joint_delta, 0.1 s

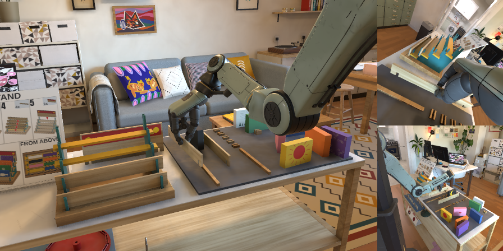R joints 56 25 79 42 -98 -76, 500 -371 87, 6 4 -100, 88 47 8, 0, tips 19 46 148, 22 66 150, 8 54 76, -13 52 68. Torso joints 674. Base. Camera 277 491 469, 21 -91 -35, -98 -22 -4

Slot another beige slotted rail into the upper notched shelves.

R499493543498493547500t501511497i502488496m500499501r500500500 B500500500
